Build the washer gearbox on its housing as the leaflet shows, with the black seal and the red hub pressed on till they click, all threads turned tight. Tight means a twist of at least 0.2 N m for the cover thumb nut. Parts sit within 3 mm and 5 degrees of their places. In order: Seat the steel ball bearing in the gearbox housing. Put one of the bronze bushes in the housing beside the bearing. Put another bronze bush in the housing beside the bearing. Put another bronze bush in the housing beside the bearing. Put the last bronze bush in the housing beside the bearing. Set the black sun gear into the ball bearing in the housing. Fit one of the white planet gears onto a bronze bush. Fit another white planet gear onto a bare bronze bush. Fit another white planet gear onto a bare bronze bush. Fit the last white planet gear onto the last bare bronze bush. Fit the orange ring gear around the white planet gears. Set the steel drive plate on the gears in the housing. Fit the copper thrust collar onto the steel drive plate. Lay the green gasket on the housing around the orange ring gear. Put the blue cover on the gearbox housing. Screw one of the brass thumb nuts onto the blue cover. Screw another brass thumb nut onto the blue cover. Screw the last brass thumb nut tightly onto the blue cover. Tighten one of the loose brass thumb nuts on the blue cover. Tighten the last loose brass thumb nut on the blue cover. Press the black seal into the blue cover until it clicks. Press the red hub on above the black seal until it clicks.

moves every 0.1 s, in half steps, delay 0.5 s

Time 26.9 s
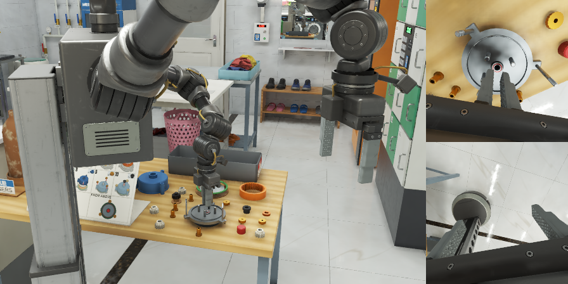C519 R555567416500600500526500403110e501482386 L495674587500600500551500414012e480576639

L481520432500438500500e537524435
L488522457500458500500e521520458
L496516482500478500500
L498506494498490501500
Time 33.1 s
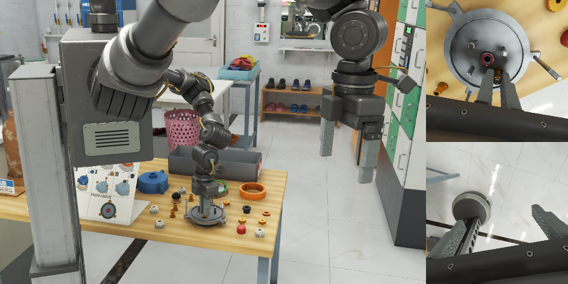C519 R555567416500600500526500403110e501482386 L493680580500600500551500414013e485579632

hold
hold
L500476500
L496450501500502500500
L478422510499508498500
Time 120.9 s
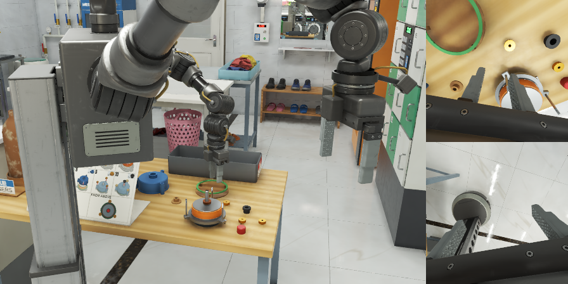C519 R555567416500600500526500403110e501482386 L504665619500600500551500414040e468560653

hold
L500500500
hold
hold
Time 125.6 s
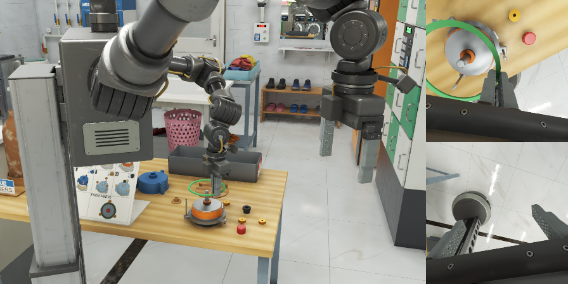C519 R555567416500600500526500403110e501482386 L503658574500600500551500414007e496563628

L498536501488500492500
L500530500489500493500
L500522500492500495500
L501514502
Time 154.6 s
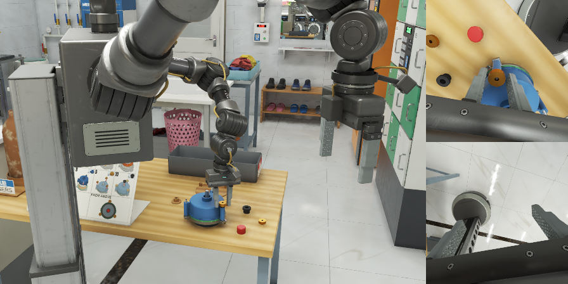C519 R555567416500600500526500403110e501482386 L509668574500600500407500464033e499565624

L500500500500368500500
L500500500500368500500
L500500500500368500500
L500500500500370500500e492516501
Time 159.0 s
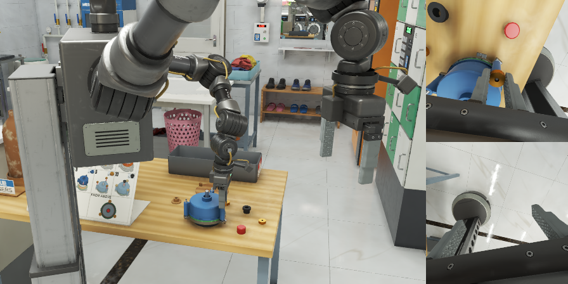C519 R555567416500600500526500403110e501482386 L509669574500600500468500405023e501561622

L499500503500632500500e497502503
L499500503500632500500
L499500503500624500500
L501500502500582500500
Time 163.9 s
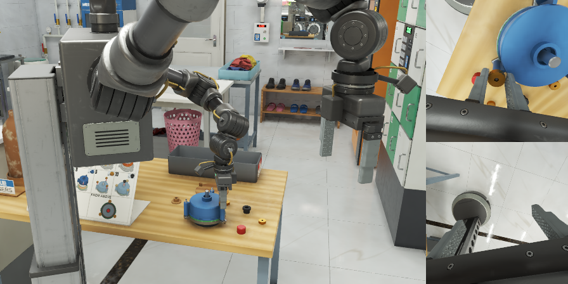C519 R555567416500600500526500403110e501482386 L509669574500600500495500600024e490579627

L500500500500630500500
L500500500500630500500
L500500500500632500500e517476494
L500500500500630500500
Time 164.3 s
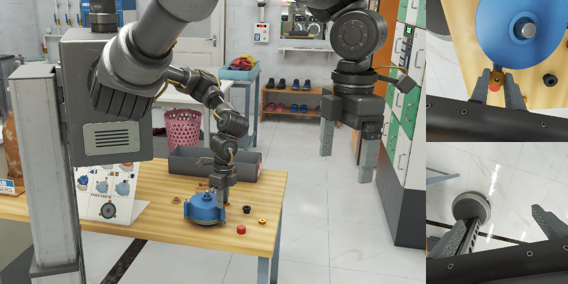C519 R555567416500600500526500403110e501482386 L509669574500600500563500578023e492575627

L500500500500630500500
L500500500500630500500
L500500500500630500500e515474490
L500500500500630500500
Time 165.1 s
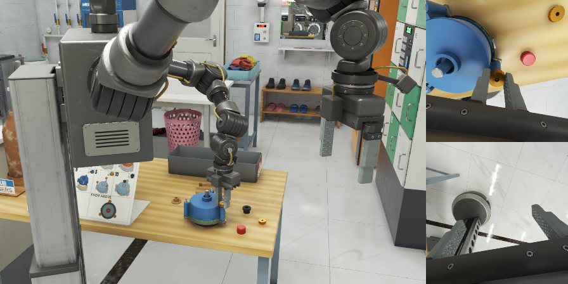C519 R555567416500600500526500403110e501482386 L509669574500600500568500427023e498567625

L500500500500630500500e505492496
L500500500500630500500e499502503
L500500500500630500500
L500500500500630500500e497504503
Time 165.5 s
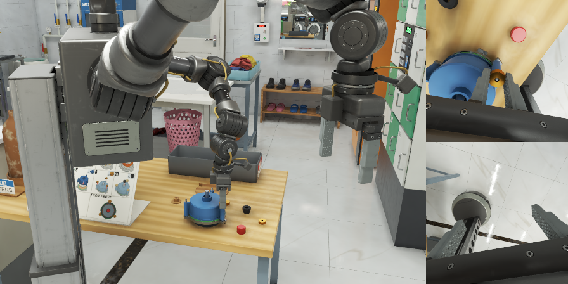C519 R555567416500600500526500403110e501482386 L509669574500600500489500401023e501562622

L500500500500630500500
L500500500500630500500
L500500500500632500500
L500500500500624500500
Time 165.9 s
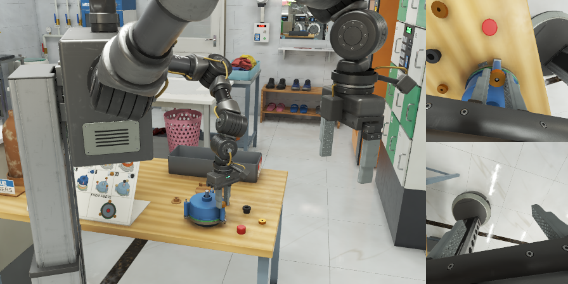C519 R555567416500600500526500403110e501482386 L509669574500600500418500443023e501561622

L500500500500584500500
hold
L500500500500508500500
hold
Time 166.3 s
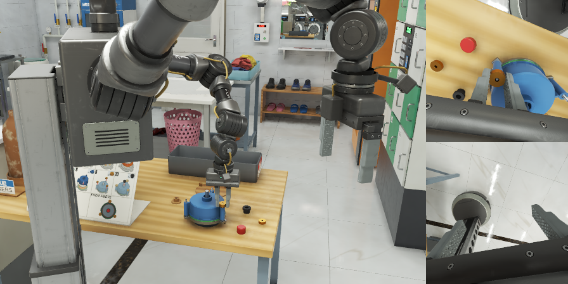C519 R555567416500600500526500403110e501482386 L509669574500600500403500524023e502561621

hold
L500500500500488500510
L500500500500470500500
L500500500500434500500
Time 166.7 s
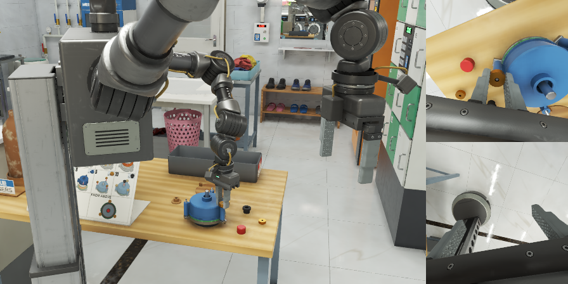C519 R555567416500600500526500403110e501482386 L509669574500600500432500574023e504558619

L499500503500398500500
L498500501500376500500
L498500501500370500500
L498500501500370500500e485524512
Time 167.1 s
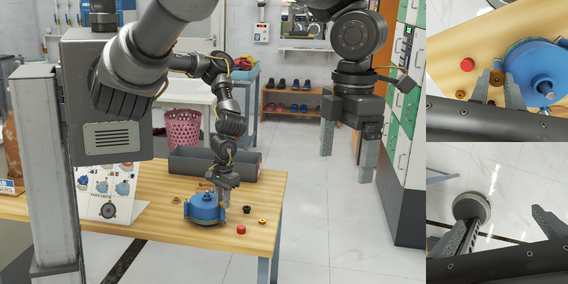C519 R555567416500600500526500403110e501482386 L509669574500600500430500571029e504558619

L501500502500372500500
L500500500500372500500
L500500500500372500500e486520509
L500500500500370500500
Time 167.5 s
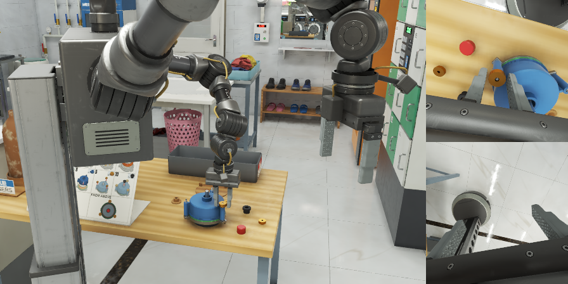C519 R555567416500600500526500403110e501482386 L509669574500600500401500513033e501561622

L500500500500370500500
L500500500500368500500
L500500500500372500500e489520504
L500500500500370500500
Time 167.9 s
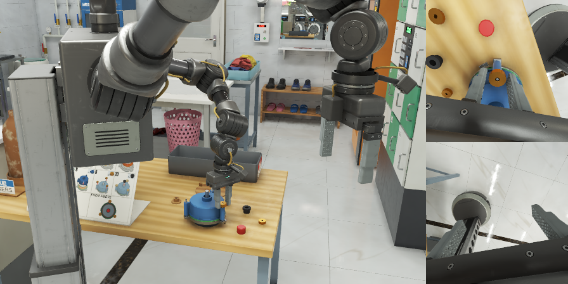C519 R555567416500600500526500403110e501482386 L509669574500600500425500434033e498566624

L500500500502370499500
L500500500500370500500
L500500500500370500500
L498500501500370500500e492512501
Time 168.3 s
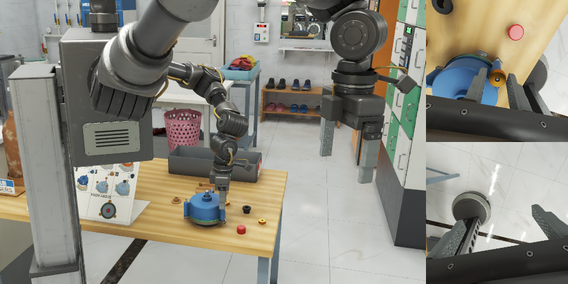C519 R555567416500600500526500403110e501482386 L509669574500600500500500400033e495570626

L500500500500370500500e503496497
L500500500500370500500
L500500500500372500500e500502500
L500500500500370500500e504496499
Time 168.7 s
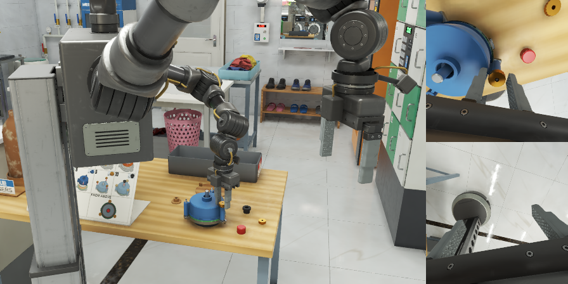C519 R555567416500600500526500403110e501482386 L509669574500600500576500435033e493574627

L498500501501370502500
L500498500500370500500e500500500
L500500500500370500500e500500500
L500500500500370500500
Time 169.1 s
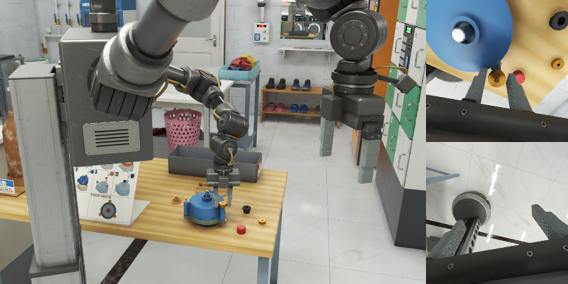C519 R555567416500600500526500403110e501482386 L509669574500600500599500514033e492575627

L500500500500378500500e494508502
L498500501500418500500
L500500500500462500500
hold
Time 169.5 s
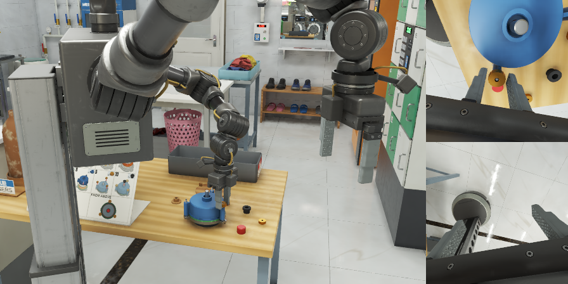C519 R555567416500600500526500403110e501482386 L509669574500600500554500584033e492576627

hold
hold
L500500500500512500486
L500500500500530500500
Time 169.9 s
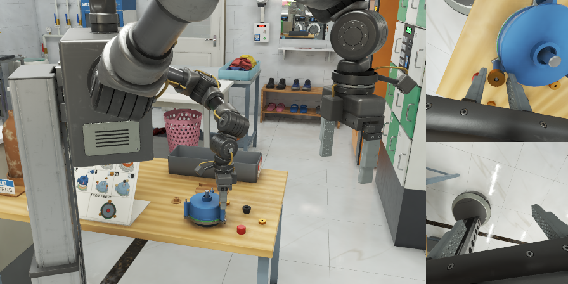C519 R555567416500600500526500403110e501482386 L509669574500600500490500599033e491577627

L500498500500568500500
L500498500500602500500
L498498501500624500500e513478500
L498500501498628501500
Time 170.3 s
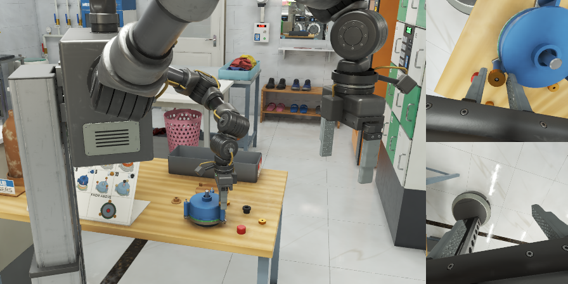C519 R555567416500600500526500403110e501482386 L509669574500600500489500599033e491577627

L498500501498630501494
L498500501500630500500e513478495
L498500501500630500500
L498500501500630500500e516474492
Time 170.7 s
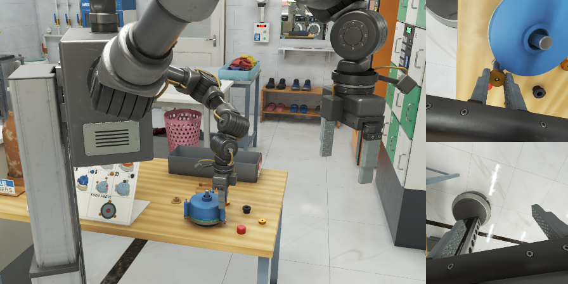C519 R555567416500600500526500403110e501482386 L509669574500600500537500593024e492576627

L498500501500628500500
L498500501500632500500
L498500501500630500500e516474492
L501500502500632500500
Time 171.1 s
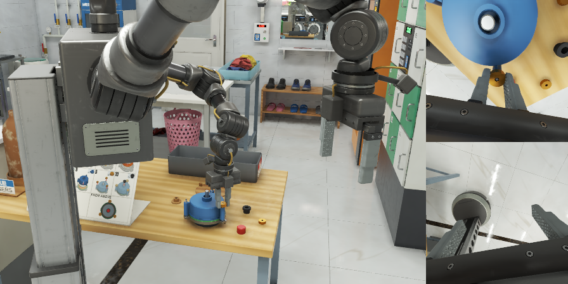C519 R555567416500600500526500403110e501482386 L509669574500600500594500533023e495572626

L500500500500630500500
L500500500500630500500
L500500500500632500500
L500500500500632500500e505492496
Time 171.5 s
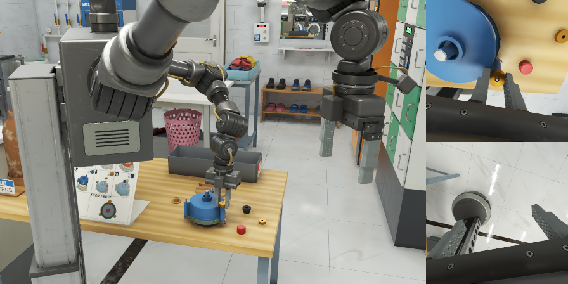C519 R555567416500600500526500403110e501482386 L509669574500600500587500451023e497568625

L500500500500630500500
L500500500500628500500e499500503
L500500500500630500500
L500500500500630500500e497504503
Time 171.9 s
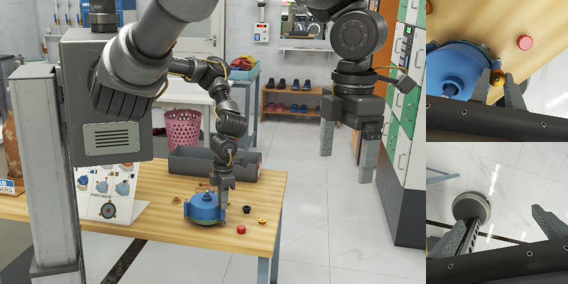C519 R555567416500600500526500403110e501482386 L509669574500600500521500402023e500563623

L500500500500630500500e497504503
L500500500500628500500
L500500500500630500500e500500500
L500500500500630500500
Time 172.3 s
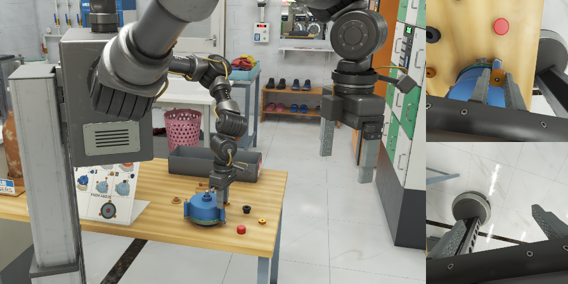C519 R555567416500600500526500403110e501482386 L509669574500600500439500420023e501562622

L500500500500632500500
L500500500500622500500
L498500501500582500500
L498500501500540500500
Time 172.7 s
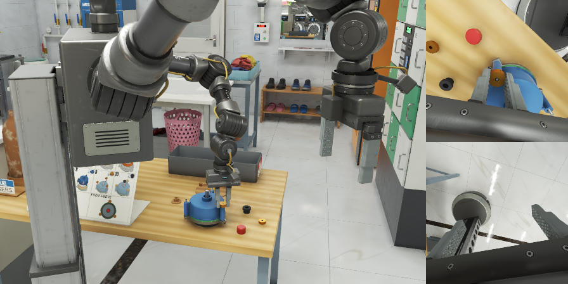C519 R555567416500600500526500403110e501482386 L509669574500600500400500493023e501562622

hold
hold
hold
L498500501500500500517
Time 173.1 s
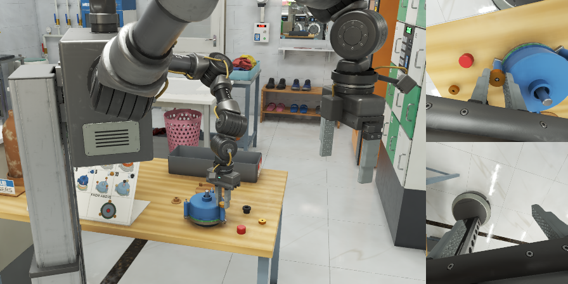C519 R555567416500600500526500403110e501482386 L509669574500600500427500568023e502560621

hold
hold
hold
hold
hold
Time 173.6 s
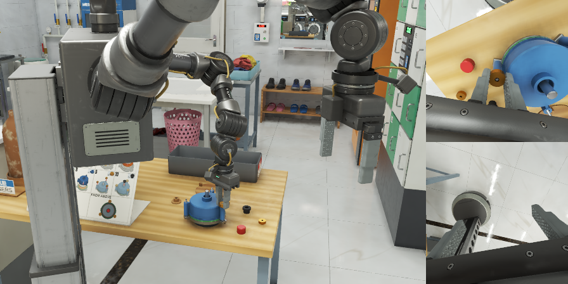C519 R555567416500600500526500403110e501482386 L509669574500600500433500575023e503559620

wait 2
L500480500500492500500
L501460502500480500500
L502440512500450500500
L503434525500420500500
L505452547500400500500
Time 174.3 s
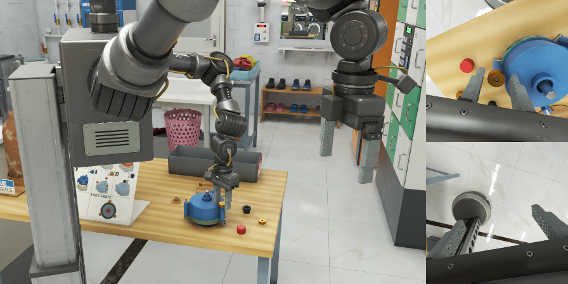C519 R555567416500600500526500403110e501482386 L509669574500600500433500575040e503559620

L506478566500396500500
L508508578500394500500e453502558
L509524580500394500500
L508532578500396500500
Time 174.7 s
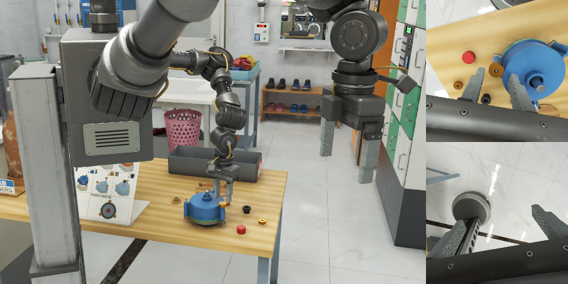C519 R555567416500600500526500403110e501482386 L509661575500600500419500559040e502555622

L508534578500394500500
L509532576500396500500
L507536576500394500500
L508540572500396500500
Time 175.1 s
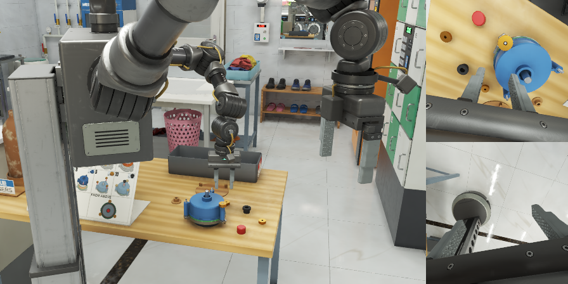C519 R555567416500600500526500403110e501482386 L511658588500600500400500494040e495551633

L506548568502396499500
L506556555502398499500e475540507
L504560539502406499500
L502552523500426500500
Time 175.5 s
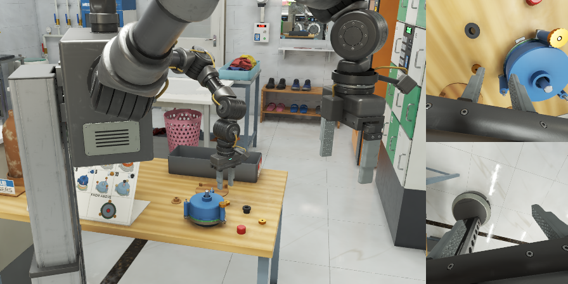C519 R555567416500600500526500403110e501482386 L512664602500600500427500431040e486556641

L502538510499450498500
L501520504499474498500
hold
hold
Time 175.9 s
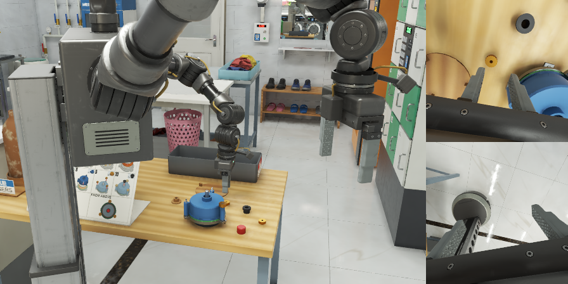C519 R555567416500600500526500403110e501482386 L513674614500600500487500401040e479563645

L499498498
hold
L500506500
L500520500
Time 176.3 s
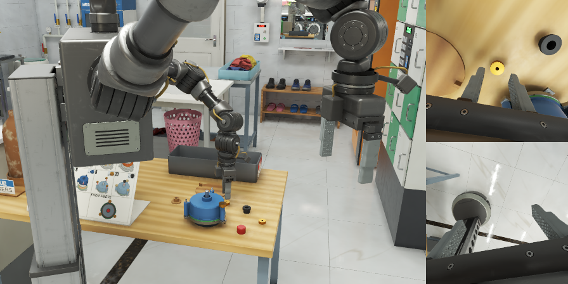C519 R555567416500600500526500403110e501482386 L514681616500600500518500402040e477570644

L500532500
L500540500
L500536500
L500528500
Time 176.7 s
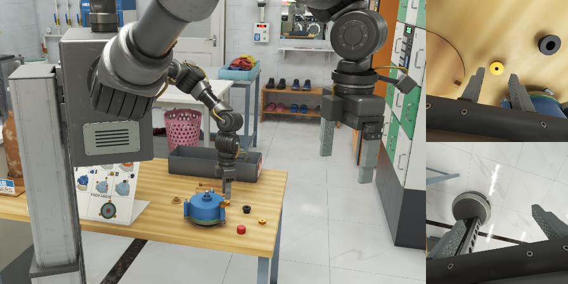C519 R555567416500600500526500403110e501482386 L514680616500600500518500402040e477570644

L500516500502500499500
hold
hold
hold
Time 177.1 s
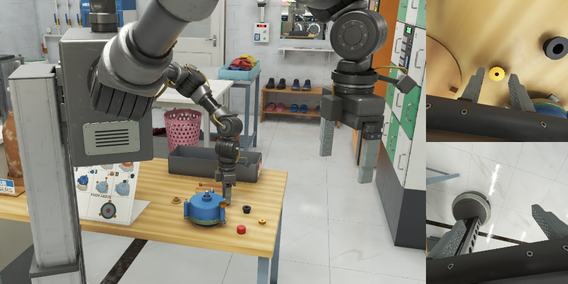C519 R555567416500600500526500403110e501482386 L514686616500600500518500402040e478573642

L500500500500500500460
hold
hold
hold
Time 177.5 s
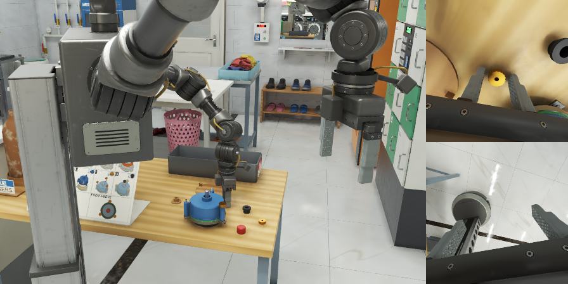C519 R555567416500600500526500403110e501482386 L514689616500600500517500402040e478576641

hold
hold
L498492501500490500500
L498480501500474500500
L500466500500446500500
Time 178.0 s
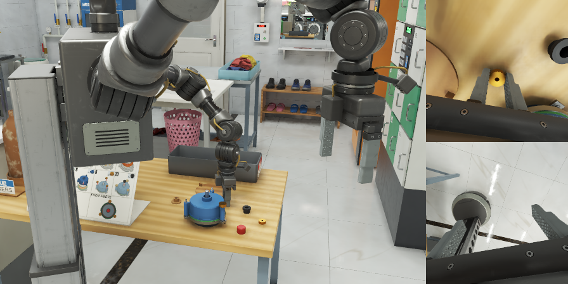C519 R555567416500600500526500403110e501482386 L514689616500600500517500402025e478576641

L499454498500416500500
L497448499500394500500e484486519
L495444498498386501500e484486519
L494446496498386501500e482484520
L494446496500386500500
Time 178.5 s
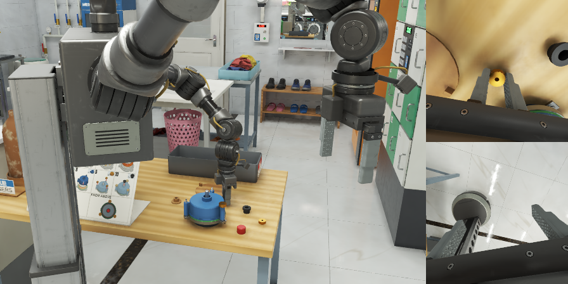C519 R555567416500600500526500403110e501482386 L514687616500600501528500404024e477575642

L491448493500384500500
L488448490500384500500
L482452487499384503500
L476456481499382503500
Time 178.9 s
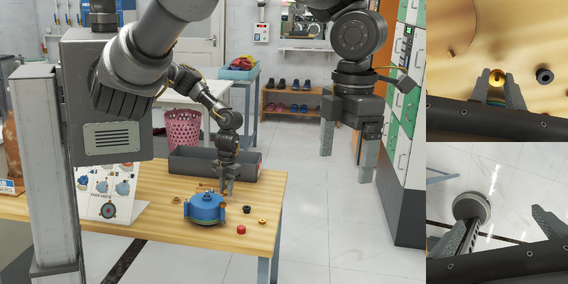C519 R555567416500600500526500403110e501482386 L513677616500600500582500443024e474573645

L469466475498382501500e493484509
L463476471500384500500e496484508
L461486470500386500500e502482506
L458498469500390500500e501494502
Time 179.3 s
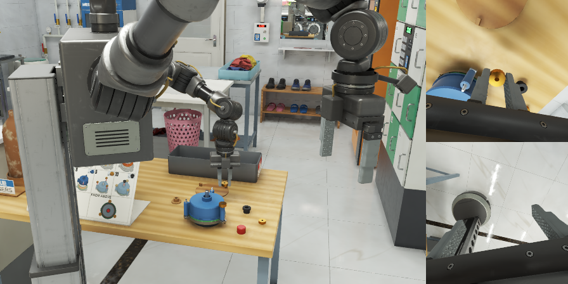C519 R555567416500600500526500403110e501482386 L512667615501600500599499515024e470571649

L467506474498408501500
L479512484498434501500
L491512493498460501500
L497508499
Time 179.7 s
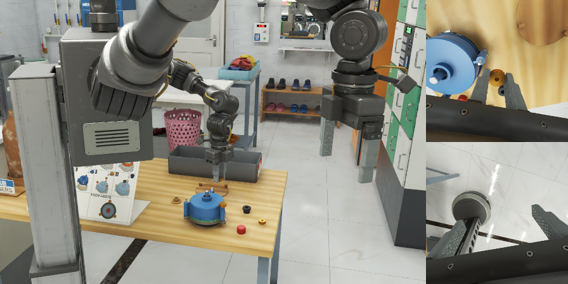C519 R555567416500600500526500403110e501482386 L506661610500600500561500579024e468569651

hold
hold
hold
L498502501
